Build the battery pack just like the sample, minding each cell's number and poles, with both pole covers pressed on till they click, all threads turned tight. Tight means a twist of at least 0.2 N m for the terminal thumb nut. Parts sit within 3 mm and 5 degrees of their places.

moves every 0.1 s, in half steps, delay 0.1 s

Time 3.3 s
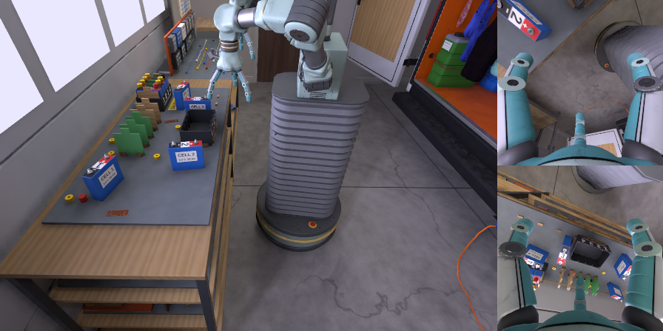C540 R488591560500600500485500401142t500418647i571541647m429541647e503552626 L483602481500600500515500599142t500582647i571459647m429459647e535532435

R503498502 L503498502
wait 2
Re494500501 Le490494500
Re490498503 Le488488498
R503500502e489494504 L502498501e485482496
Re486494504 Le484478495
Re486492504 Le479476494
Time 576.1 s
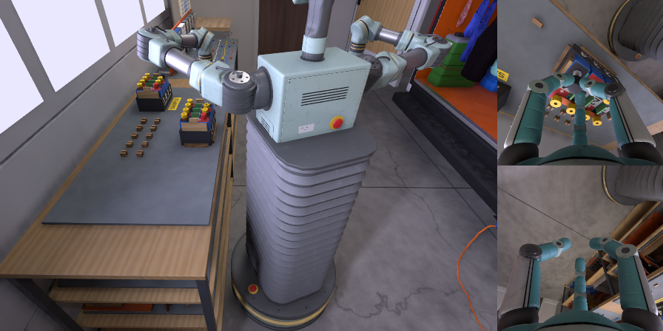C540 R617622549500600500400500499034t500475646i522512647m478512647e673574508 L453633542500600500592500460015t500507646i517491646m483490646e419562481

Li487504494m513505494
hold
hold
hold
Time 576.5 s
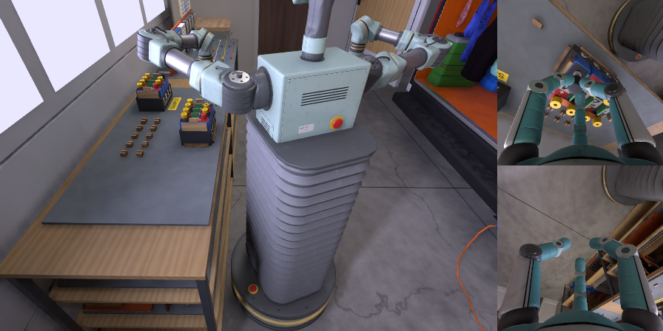C540 R617622549500600500400500499034t500475646i522512647m478512647e673574508 L453633542500600500592500460015t500507646i517491646m483490646e419563481

L495498496
L494498495
hold
hold
hold
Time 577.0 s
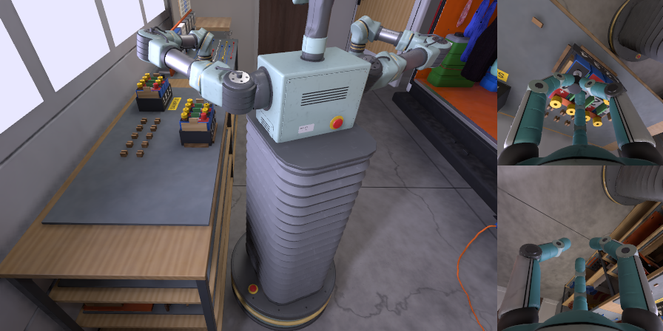C540 R617622549500600500400500499034t500475646i522512647m478512647e673574508 L453633542500600500592500460015t500507646i517491646m483490646e418563481

hold
L501504496
L499508494499500502500
L499512494
L499512494
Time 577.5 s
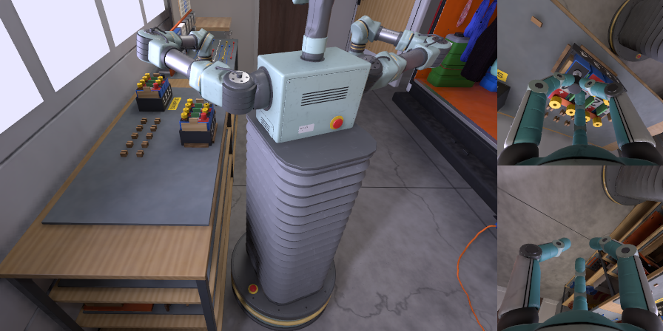C540 R617622549500600500400500499034t500475646i522512647m478512647e673574508 L453634542500600500592500460015t500507646i517491646m483490646e418563481

L500516497
L500518497
L500518497
L500514497
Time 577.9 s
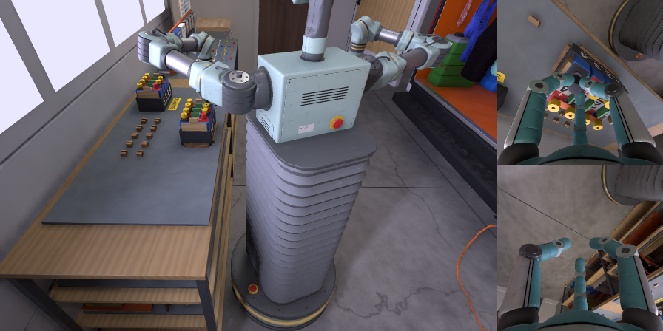C540 R617622549500600500400500499034t500475646i522512647m478512647e673574508 L453636542499600500592501460014t500507646i516491646m483490646e419564482

L498514496
hold
hold
hold
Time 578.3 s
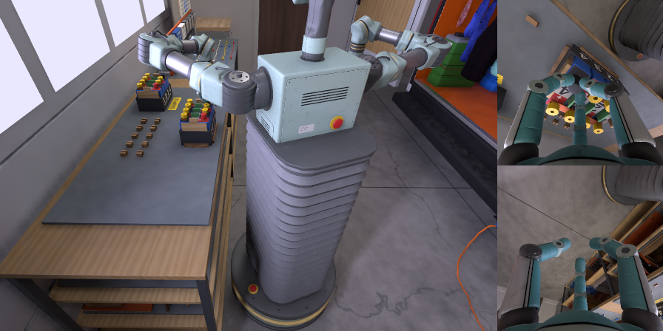C540 R617622550500600500400500499034t500475646i522512647m478512647e673574508 L453639542499600500592500460014t500507646i516491646m483490646e418566482

hold
Lt500498499i493502498m507502497
L498500499t500500499i499500500m500501500
Lt500502500i501499500m499499500
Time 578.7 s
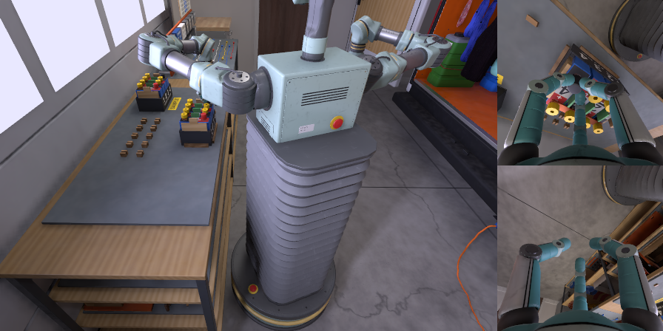C540 R617622549500600500400500499034t500475646i522512647m478512647e673574508 L453639542499600500592500460016t500508646i517491647m482490647e418566482

L500498497t500503500i502499500m498498500
L498488496t500504500i503498499m497498499
L497478498t500513500i507495500m493495500
L490474500t500515500i507495500m493496500
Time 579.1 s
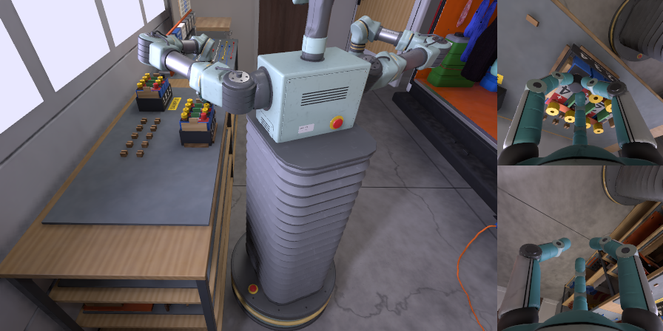C540 R617622549500600500400500499034t500475646i522512647m478512647e673574508 L453637542499600500592500460029t500516646i522488646m478487646e418565482

L486474502501500498500i504497500m496498500
L486482502i499500500m501500500
Lm503501500
Lm503501500
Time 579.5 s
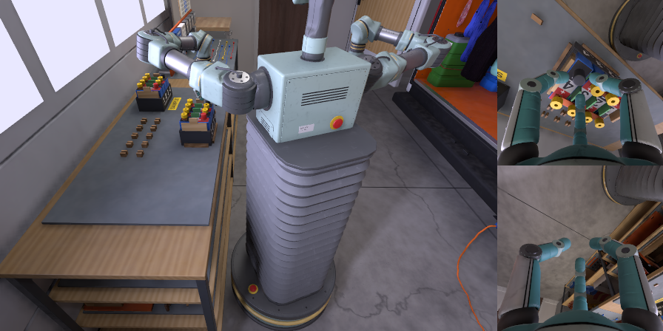C540 R617622549500600500400500499034t500475646i522512647m478512647e673574508 L451635542500600500592500460037t500525646i523487646m476486646e418564481

hold
L500498497
hold
hold
hold
L501498498
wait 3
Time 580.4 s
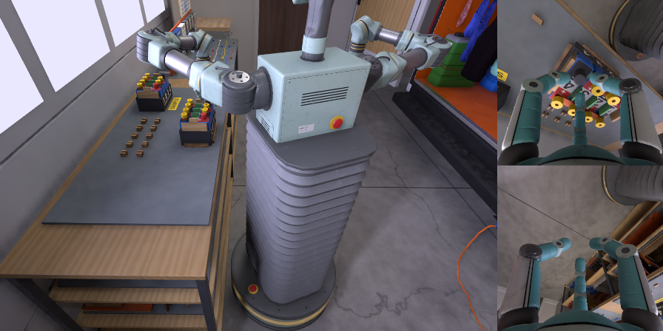C540 R617622549500600500400500499034t500475646i522512647m478512647e673574508 L451635543500600500592500460035t500525646i522487646m478487646e418564481

hold
Lt500496500i496502500m504502500
hold
Lm504502500
Lt500496500i496502500m504503500
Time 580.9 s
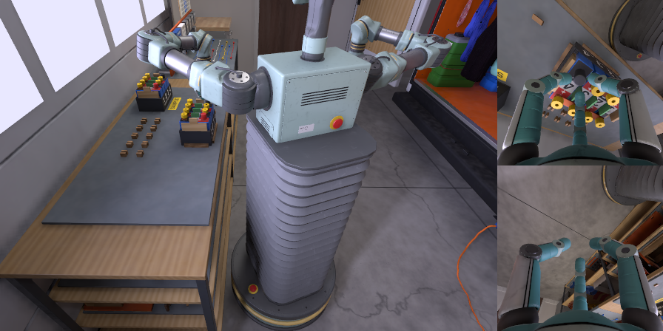C540 R617622549500600500400500499034t500475646i522512647m478512647e673574508 L451635543500600500592500460028t500522646i519489646m481489646e418564481

Lt500496500i496502500m504503500
Li496502500
Lt500496500i496502500m504502500
Lt500496500i496502500m504502500
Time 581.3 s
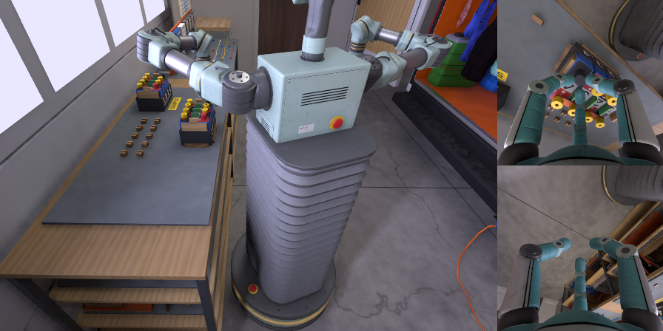C540 R617622549500600500400500499034t500475646i522512647m478512647e673574508 L451635543500600500592500460019t500518646i515491646m485491646e418564481

Li496503500m504502500
Lt500496500i496503500m504502500
Lt500496500i496503500m504502500
Lm503502500
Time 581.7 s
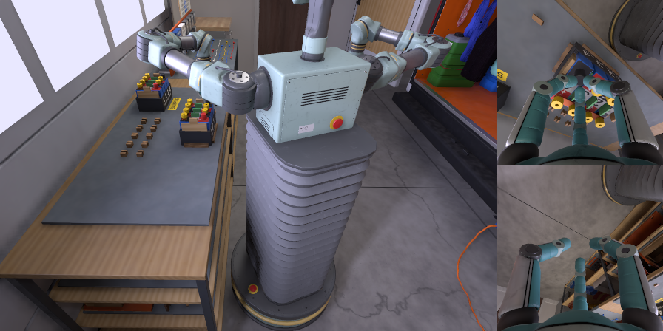C540 R617622549500600500400500499034t500475646i522512647m478512647e673574508 L451635543500600500592500460009t500513646i511494647m489494647e418564481

Lt500499500i497501499m503502499
Lt500496498i493504496m507504496
L498502496t500499500i498501499m502501499
L498506496t500497499i495503498m505503498
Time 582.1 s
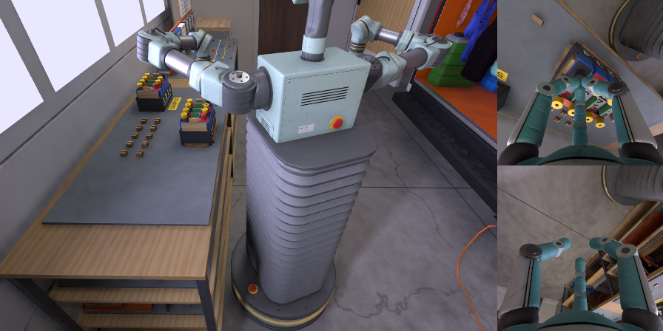C540 R617622549500600500400500499034t500475646i522512647m478512647e673574508 L451635543500600500592500460001t500510646i507496645m493496645e418564481

L498510496t500495498i492504496m508504496
L500514497t500493497i491505495m509505495
L500516497t500501501i502498501m498498501
L500518497
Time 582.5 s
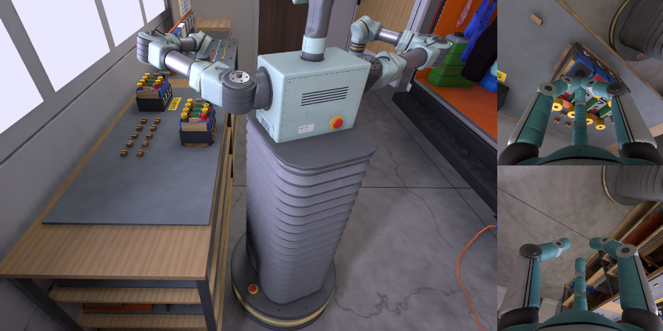C540 R617622549500600500400500499034t500475646i522512647m478512647e673574508 L451636543500600500592500460000t500509645i506497645m494497645e418565481

L500522497
L497526498i502498502m497498502
L497528498i502498502
Lt500497499i498500500m502500500
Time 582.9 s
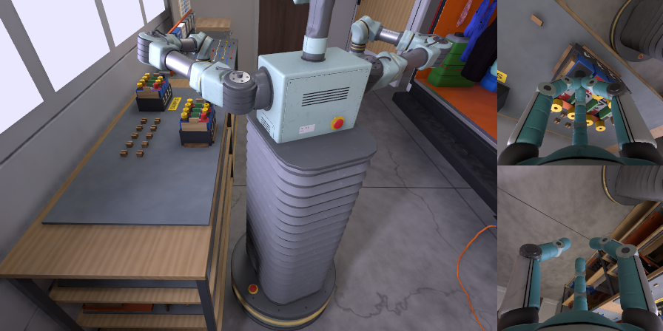C540 R617622549500600500400500499034t500475646i522512647m478512647e673574508 L451637543500600501592501460000t500510646i506497644m493497644e418565481

L498522496t500493497i495502498m506502498
L498514496t500492496i493503496m508503496
L498506496t500492496
L498496496
